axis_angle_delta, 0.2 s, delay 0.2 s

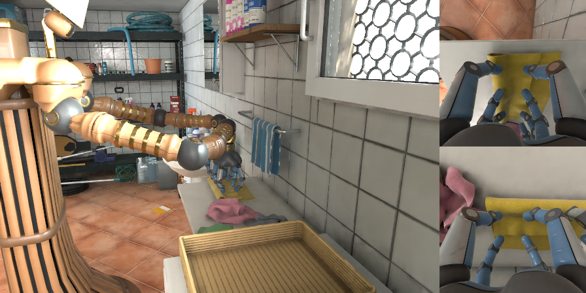R 721 -76 55, 0 0 -100, 76 65 0, 68, tips 0 -44 179, 43 0 179, 0 44 179, -44 0 179. L 731 75 53, 0 0 -100, 76 66 0, 68, tips 0 44 179, 44 0 179, 0 -44 179, -44 0 179. Base. Camera 264 -1393 611, 29 92 -25, 95 -31 -1

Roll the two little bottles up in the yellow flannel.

right position: 0.0 0.0 -0.1; gripper: 6.8; thumb: 0.0 0.0 0.0; index: 0.0 0.0 0.0; middle: 0.0 0.0 0.0; ring: -0.1 0.0 0.0
left position: 0.0 -0.1 -0.1; gripper: 6.8; thumb: 0.0 0.0 0.0; index: 0.0 0.0 0.1; middle: 0.0 0.0 0.0; ring: 0.0 0.0 0.1
